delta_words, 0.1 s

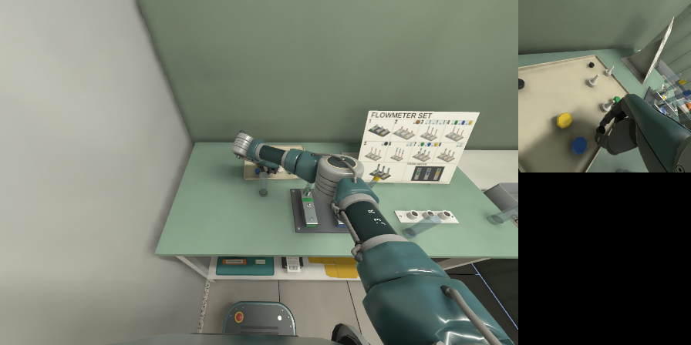R 40 595 501, 0 100 0, 94 0 33, 6, tips 15 31 125, 16 59 127, 7 44 68, -9 40 60, -21 40 54. Base. Camera 1477, 0 77 64, 100 0 0

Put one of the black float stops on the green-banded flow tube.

R right 11 up 30 near 10 cw 3 close 6t501509498i501491497m500500498r500501498l500500499 B500500500
